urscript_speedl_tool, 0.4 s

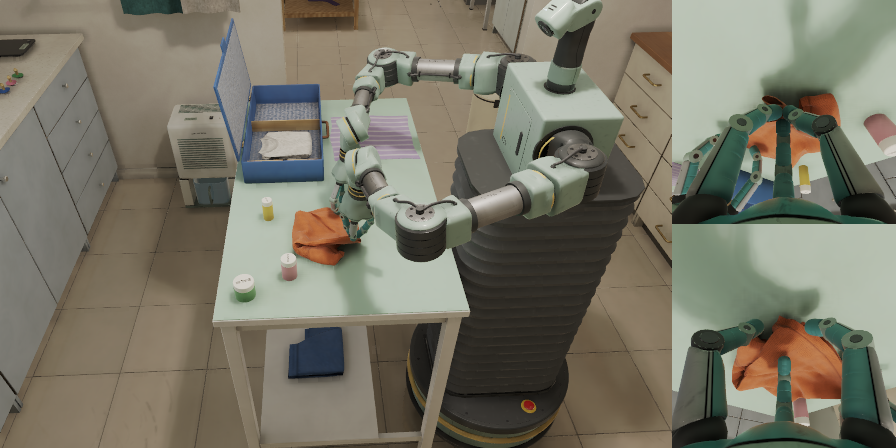R 24 975 1187, -6 99 -11, 31 -8 -95, 54, tips 0 -35 147, 30 18 147, -30 18 146. L 43 947 1036, -7 99 10, -22 8 -97, 2, tips 0 7 148, 8 -6 148, -8 -6 148. Base. Camera 1855, 0 66 75, 100 1 0

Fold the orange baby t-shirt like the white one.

speedl(in_tool([0.004, -0.004, 0.035, 0.00, 0.00, 0.00]), a=5) # right
rq_move(158) # right
set_thumb([0.000, 0.000, 0.000]) # right
set_index([0.000, 0.000, 0.000]) # right
set_middle([0.000, 0.000, 0.000]) # right
speedl(in_tool([0.000, 0.000, 0.000, 0.00, 0.00, 0.00]), a=5) # left
rq_move(255) # left
set_thumb([0.000, 0.000, 0.000]) # left
set_index([0.000, 0.000, 0.000]) # left
set_middle([0.000, 0.000, 0.000]) # left
set_base([0.000, 0.000, 0.000])
